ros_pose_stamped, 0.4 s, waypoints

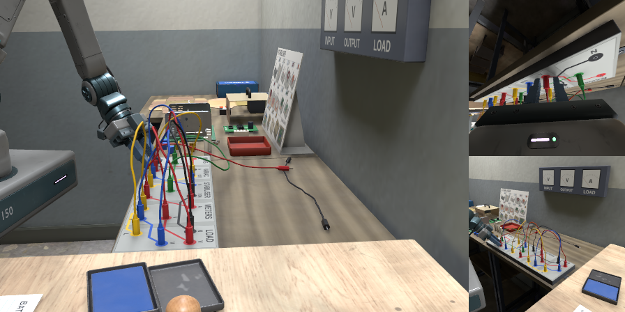R 346 249 46, 62 -23 -75, 37 93 2, 26. Base. Camera 695 -800 354, -13 96 -26, 99 14 -1
pose: {position: {x: 0.3456, y: 0.2488, z: 0.0461}, orientation: {x: 0.179, y: 0.918, z: -0.059, w: 0.348}}
gripper: {position: 0.0259}
base: {forward: 0.0000, left: 0.0000, turn_left: 0.000}

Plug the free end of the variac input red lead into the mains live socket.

pose: {position: {x: 0.3345, y: 0.2578, z: 0.0982}, orientation: {x: 0.255, y: 0.924, z: -0.070, w: 0.277}}
